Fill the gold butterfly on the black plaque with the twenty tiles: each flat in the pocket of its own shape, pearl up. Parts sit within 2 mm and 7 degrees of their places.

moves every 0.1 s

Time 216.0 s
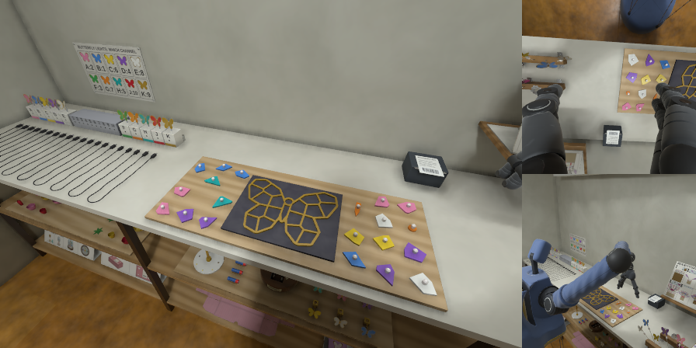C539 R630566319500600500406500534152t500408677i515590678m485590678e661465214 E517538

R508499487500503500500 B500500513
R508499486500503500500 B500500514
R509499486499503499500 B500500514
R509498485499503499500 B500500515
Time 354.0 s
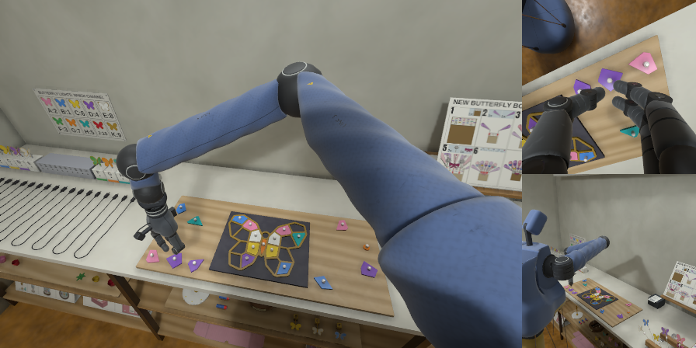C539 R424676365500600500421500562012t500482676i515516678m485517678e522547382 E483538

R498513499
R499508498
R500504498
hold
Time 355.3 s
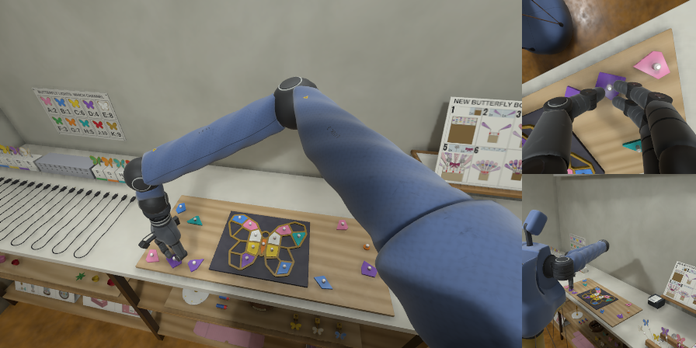C540 R424687365500600500421500562012t500482676i515516678m485517678e521556382 E483538

R499506498
R500502498e499502500
Re499500500
hold
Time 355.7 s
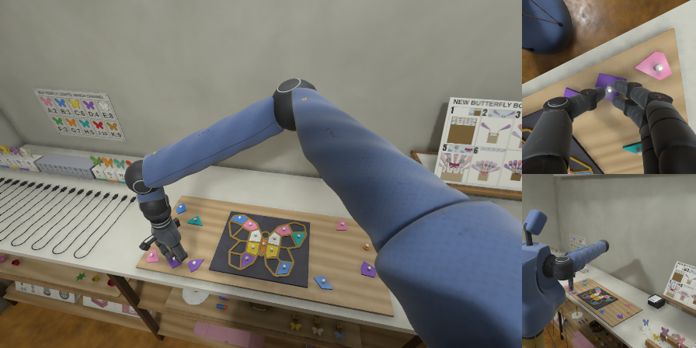C539 R424688365500600500421500562012t500482676i515516678m485517678e520557382 E483538

hold
Rt500499501i500501500
Rt500503501i500496500m500496500
Rt500504500i500495500m500495500
Rt500505500m500495500
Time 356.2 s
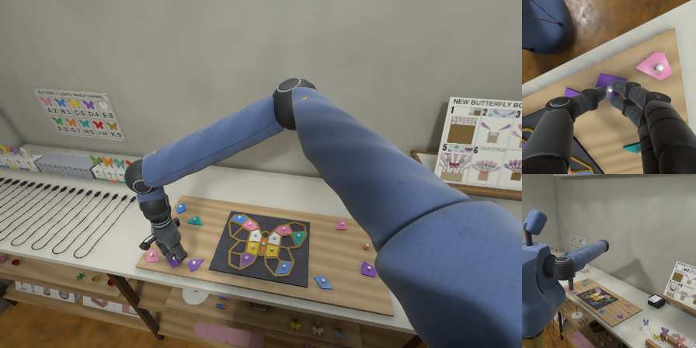C539 R424688365500600500421500562006t500485677i515514678m485513678e520556382 E483538

Rt500505500i500500499m500495500
Rt500505500i500501500m500495500
Rt500501499i500498499m500499499
Rt500501499i500495499m500499499
R499500500
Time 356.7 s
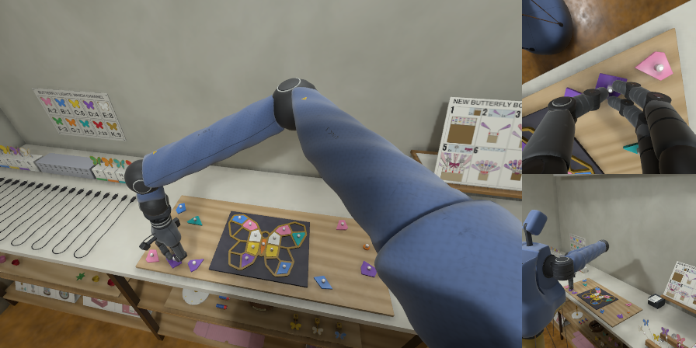C539 R424688365500600500421500562002t500487676i515514678m485509677e520556382 E483538

R499499499t500503499
Ri500496499m500499500
R500499499
hold
R499498499
R499495499
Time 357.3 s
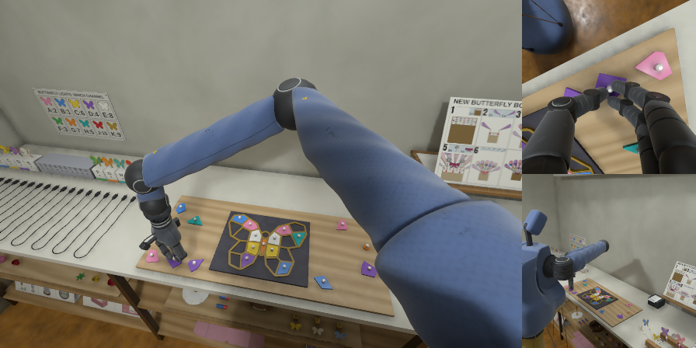C540 R424688365500600500421500562001t500487676i515513678m485508677e521556382 E483538

R500491499
R502483499500499500500
R506477499500496500500
R517480502500486500500e517482503
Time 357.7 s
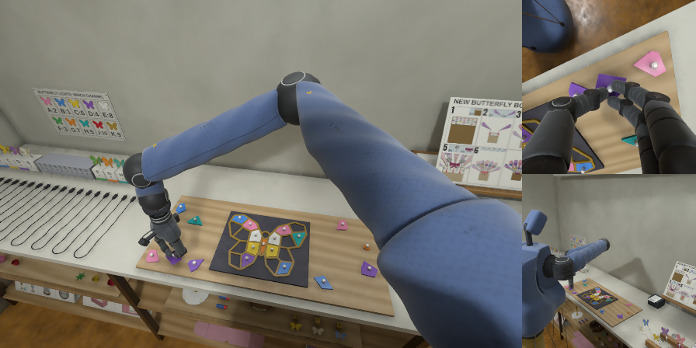C540 R425682365500600500420500560001t500487676i515513678m485508677e523552382 E483538

R530488504500476500500e525480504
R540494506500470499500
R544497507500466499500
R547500507500464499500e539485503
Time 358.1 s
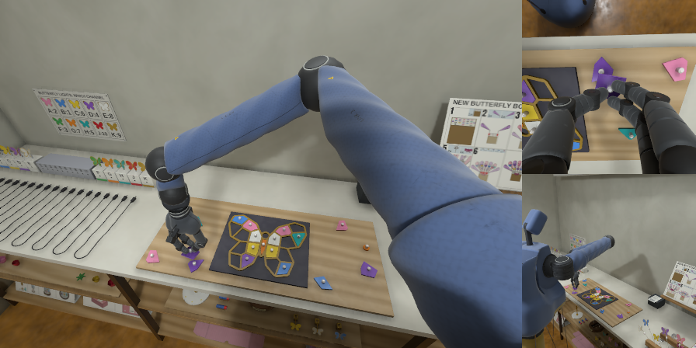C539 R441679368500600500402500520001t500487676i515513678m485508677e537544384 E483538

R547499507500464500500e539484501
R546499506499464499500e541486501
R546498507499464499500e539485499
R547499507500464499500
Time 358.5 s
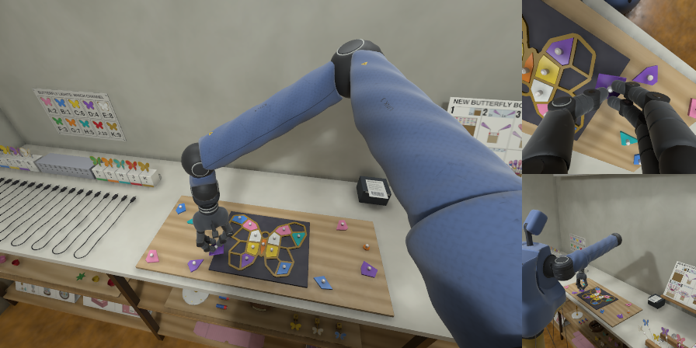C540 R462679371500600500406500465001t500487676i515513678m485508677e554536384 E483538

R546499506500464499500
R546498506500464499500e547499497
R546498507500464500500e551506495
R548500507500464499500e550505493
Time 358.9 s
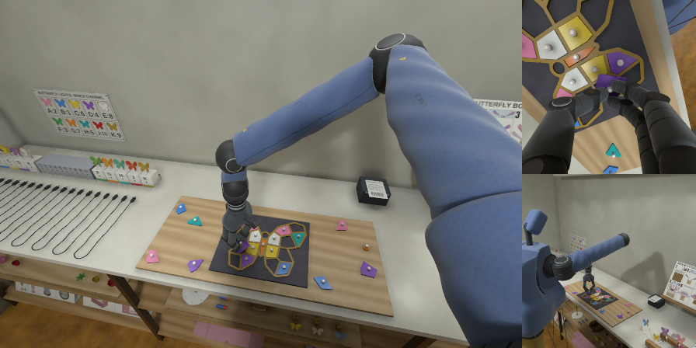C539 R483679375499600500439500421001t500487676i515513678m485508677e575535382 E483538

R546500507500464499500e551511491
R546498507500464499500e551509489
R547499506500464499500e547503487
R545499506500464500500e551509484
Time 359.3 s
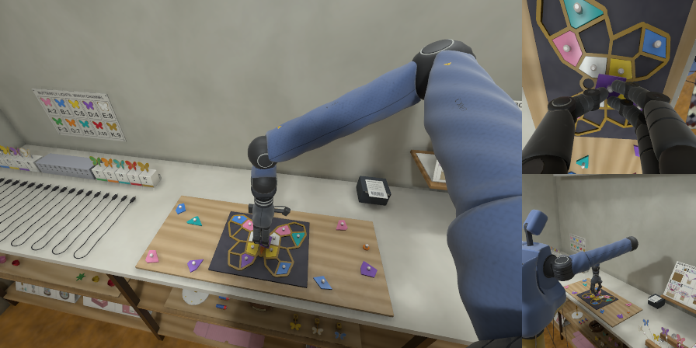C540 R504679378499600500489500401001t500487676i515513678m485508677e596536377 E483538

R544499506500465499500e550513483
R538499505500471499500e543517484
R528500504501478499500e532515487
R516506502501487499500
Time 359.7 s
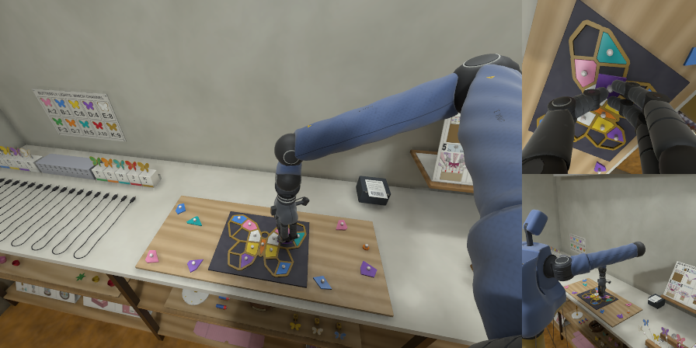C539 R520679381499600500534500406001t500487676i515513678m485508677e615542370 E483538

R505511500500495499500
R500510499
R500506499
R500502499
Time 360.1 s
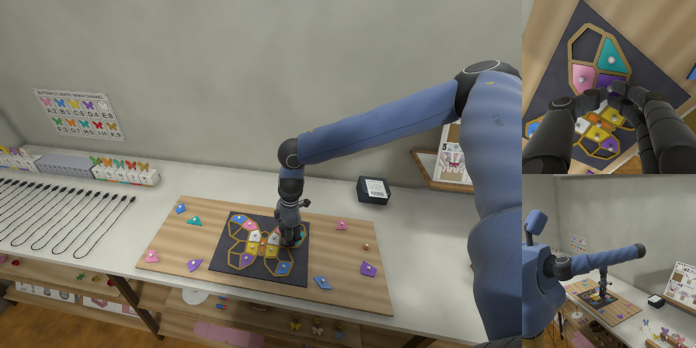C540 R522683381500600500538500407001t500487676i515513678m485508677e616545370 E483538

hold
hold
hold
hold
hold
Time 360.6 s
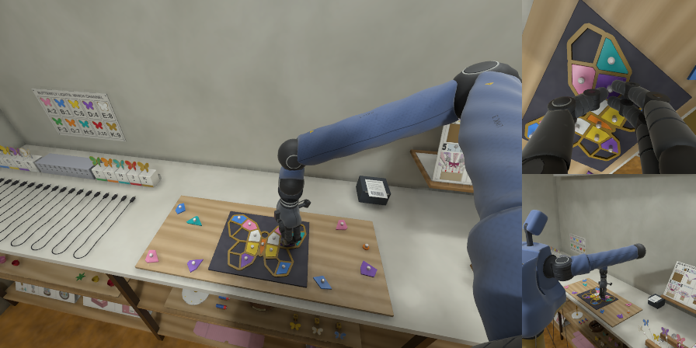C540 R522684381500600500538500407001t500487676i515513678m485508677e615545370 E483538

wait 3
R499499498500499500500
R498500498
hold
R499501499
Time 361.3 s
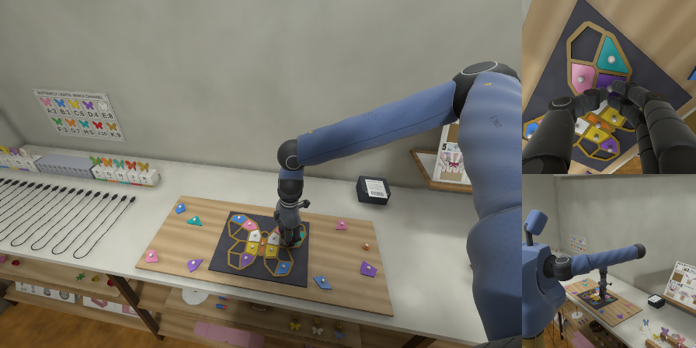C540 R522684381500600500539500408001t500487676i515513678m485508677e615545370 E483538

R500502499
R500502498
R499501498
R499501499
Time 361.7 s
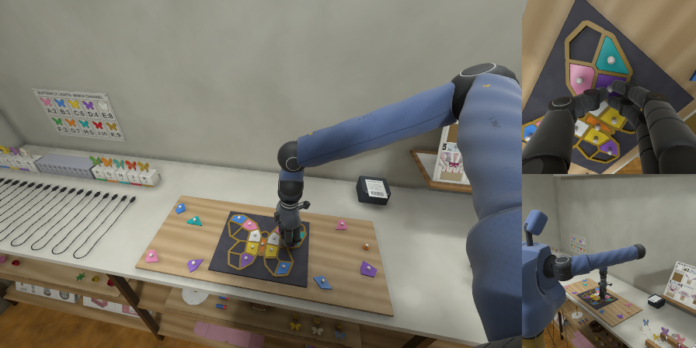C540 R522686381500600500538500408001t500487676i515513678m485508677e615546370 E483538

R499501499
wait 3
Rt500501500i500498500
Rt500501500i500500501
Rt500498500i500502500m500502500
Rt500497500i500503500m500503500
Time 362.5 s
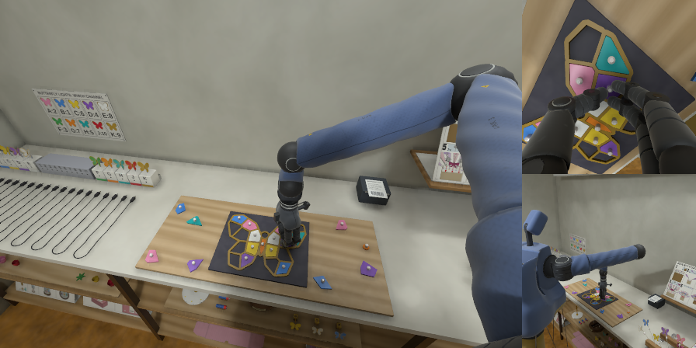C539 R522686381500600500538500408002t500487677i515513679m485508677e615546370 E483538

Rt500496500i500505500m500505500
Ri500504500
Rt500497500i500504500
Rt500497500i500503500
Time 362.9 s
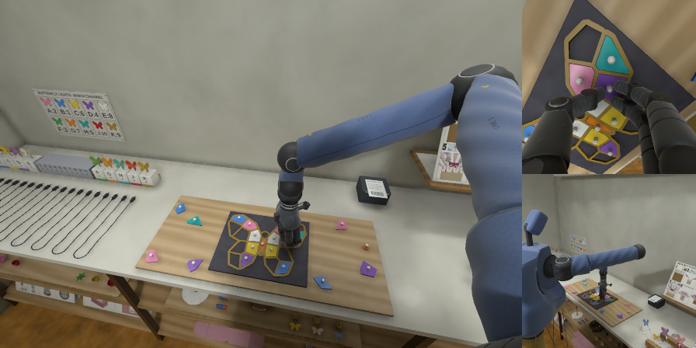C539 R522686381500600500538500408010t500483676i515518678m485513677e615546370 E483538

R499497499
R499493499
R500488499t500500501i500499500m500503500
R503483500t500501500i500498500
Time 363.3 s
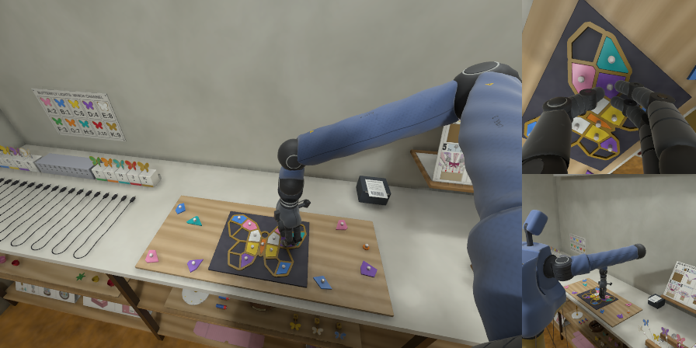C540 R522683381500600500539500408013t500481677i515519678m485514677e616545370 E483538

R511484503500502500500
R524491508500505500500m500502501e523495487
R535497512500507500500e532498482
R542499515500508500500e535502479
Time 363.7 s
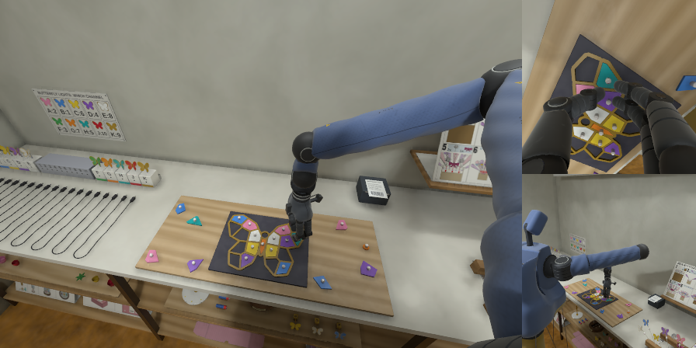C539 R534680386499600500531500405013t500482676i515517678m485517678e625543364 E483538

R546499517500508500500e535504477
R545498516501508500500e534506476
R545498516501509500500e537517473
R545498516500509499500e533517475
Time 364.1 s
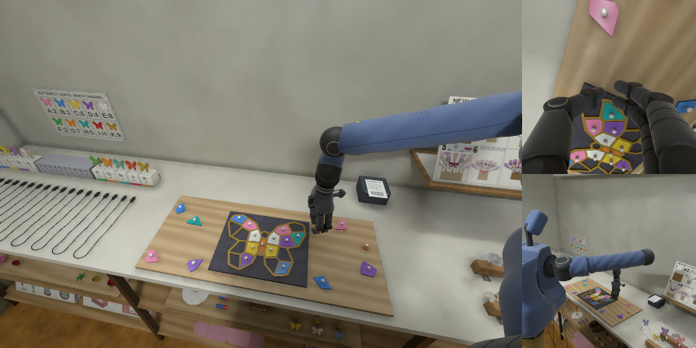C539 R554680393499600500518500402013t500482676i515517678m485517678e641546353 E483538

R547499516500508499500e527509477
R545499516501508500500e525503477
R541499514501508499500e520504481
R535498512500507499500
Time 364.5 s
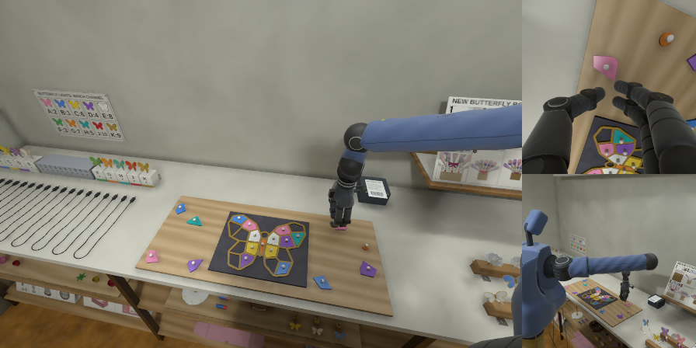C539 R573680401499600500506500400013t500482676i515517678m485517678e652549343 E483538

R526498509500505499500
R514498505
R505498501501501500500
hold
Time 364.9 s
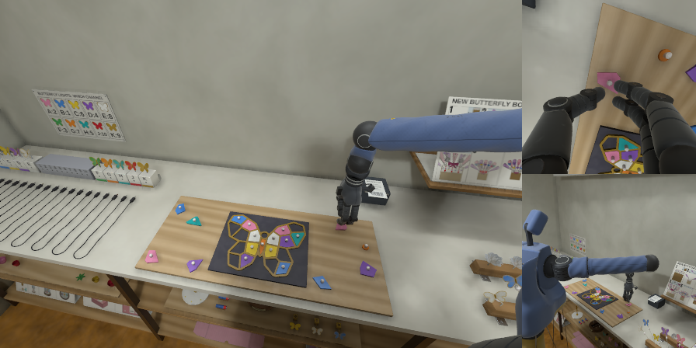C539 R579680403499600500502500400013t500482676i515517678m485517678e655550339 E483538

hold
hold
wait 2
R499502499
R499506499
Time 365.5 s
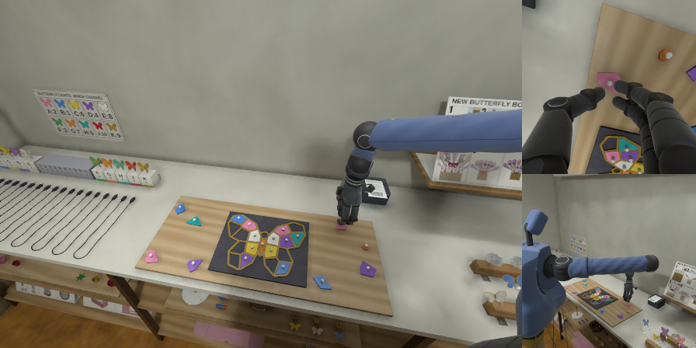C539 R579681403499600500503500400013t500482676i515517678m485517678e656550340 E483538

R499511499
R499514499
R499513499
R499510499
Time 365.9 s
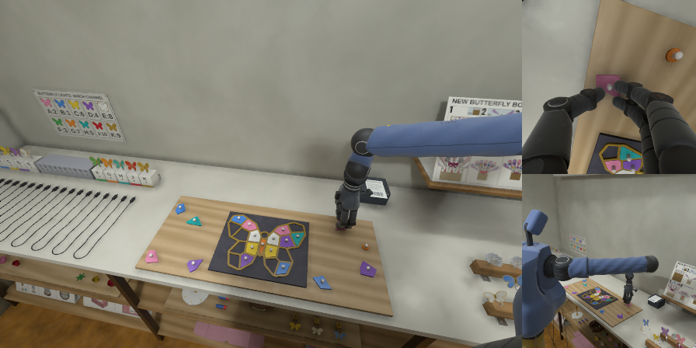C539 R579687403499600500502500400013t500482676i515517678m485517678e654552341 E483538

R499505498
R499501498
hold
R500500499
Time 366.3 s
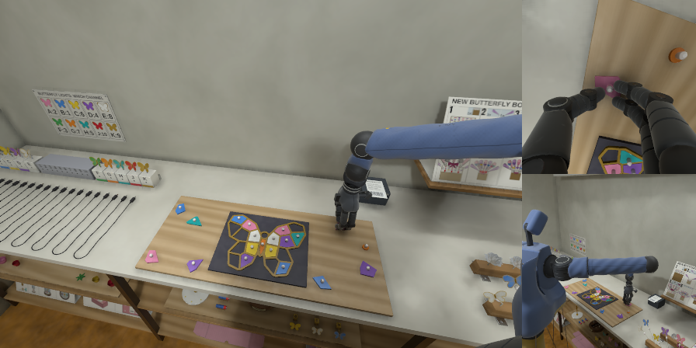C539 R579689403499600500503500400012t500482676i515517678m485516678e654553342 E483538

Rt500499500
hold
Rt500503500i500496500m500496500
Rt500504500m500495500
R499500499i500496500
Rt500504500i500495500m500495500
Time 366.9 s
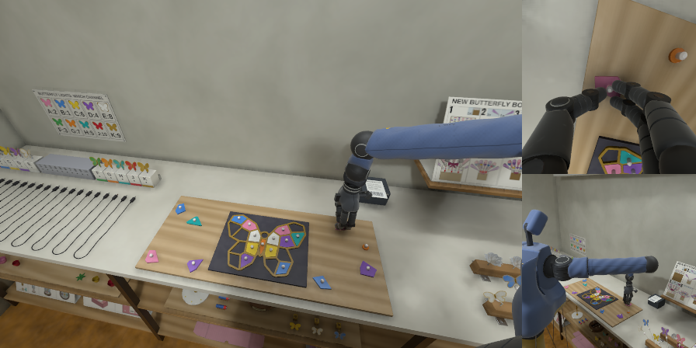C539 R579689403499600500502500400005t500485676i515514678m485512678e654553342 E483538

Rt500504500i500501500m500495500
Rt500499500i500501500m500495500
Rt500501499i500498499m500500499
Rt500501499m500501499
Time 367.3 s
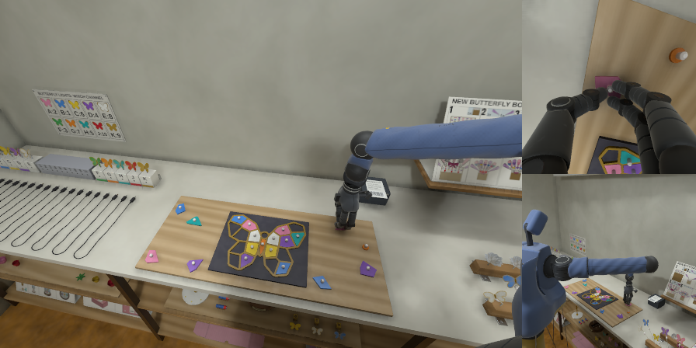C539 R579689403499600500502500400002t500486676i515514678m485508677e654553342 E483538

Ri500496500m500501500
R499499499t500502500
R499498499
Ri500497499
Rt500503499
Rm500499500
R499498499
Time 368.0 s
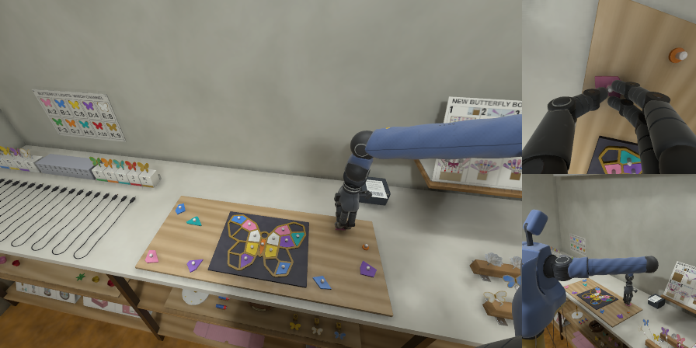C539 R579688403499600500502500400002t500487676i515513678m485508678e654553341 E483538

R499495499
R499490498i500496499e499496500
R498482498e500493499
R493476497e499493500
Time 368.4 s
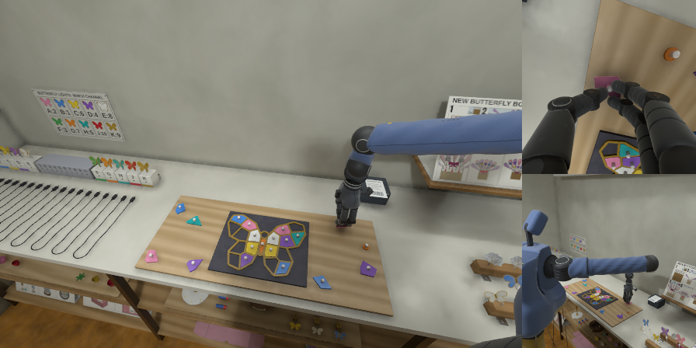C540 R578683403499600501502501400001t500487676i515513678m485508678e655551340 E483538

R481480494500502500500
R468489490500503499500
R458495488500503499500
R452497487499503500500e473498525
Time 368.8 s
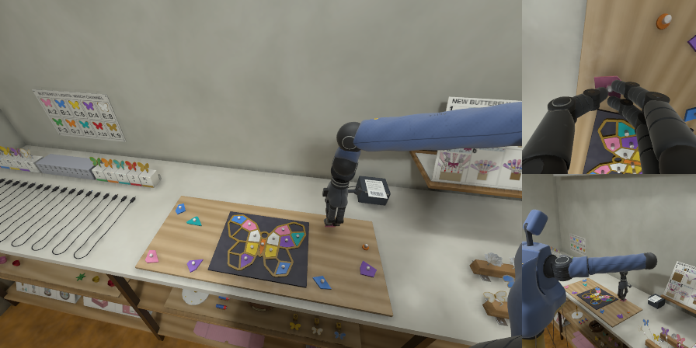C539 R563679399500600501498501400001t500487676i515513678m485508678e649549346 E483538

R451498486499503500500e472498525
R451498486500504500500e472499524
R451499485500504500500e470502524
R450498486500503500500e466501525
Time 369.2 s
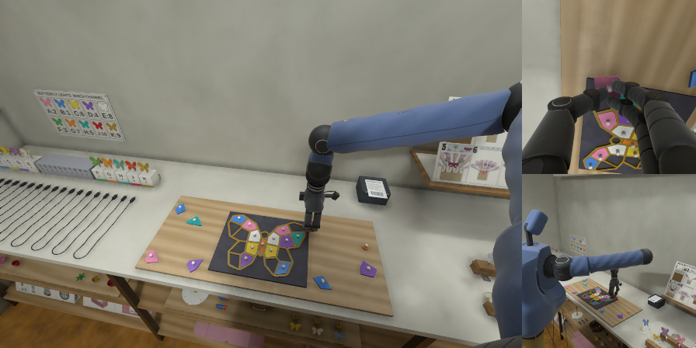C539 R542679393501600500493500400001t500487676i515513678m485508678e636547358 E483538

R451499485500503500500e467503523
R450498486500504501500e465503522
R452499486500504501500e463503521
R451498486500503501500e460501521
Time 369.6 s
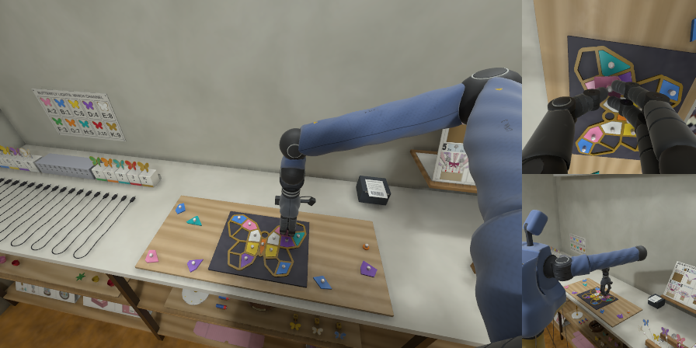C540 R521679387500600500487500401001t500487676i515513678m485508678e619548368 E483538

R451498485500503500500
R451499485500504500500
R451499485500504501500
R451498486500503501500e457503515
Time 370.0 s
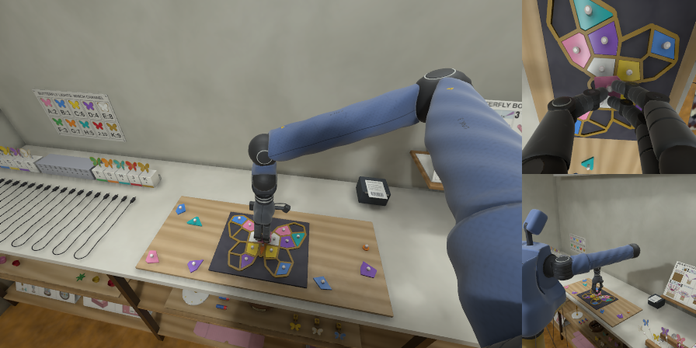C540 R500680381500600500481500402001t500487676i515513678m485508678e600550377 E483538

R453498486500503500500
R453498486500503500500
R460500488500503501500
R471501491500502501500
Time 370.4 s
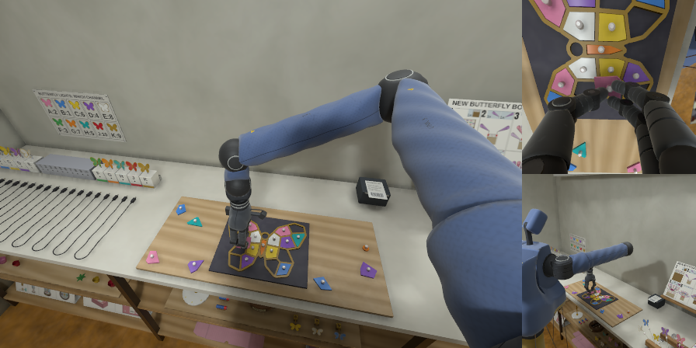C540 R482681376500600500477500403001t500487676i515513678m485508678e582552382 E483538

R483505494
R493510497
R498510498e496507502
R499506499
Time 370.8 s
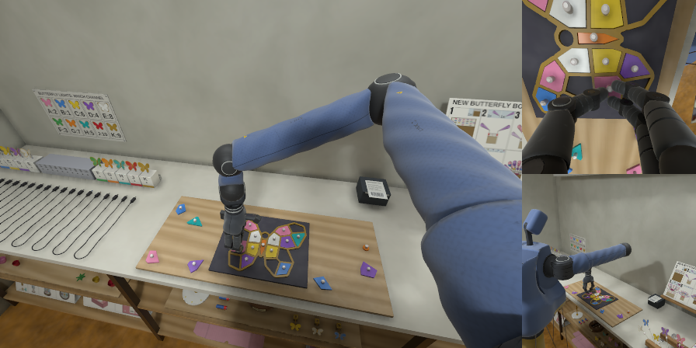C540 R478684375500600500477500403001t500487676i515513678m485508678e576554383 E483538

hold
R499499499500501500500
hold
R500499499
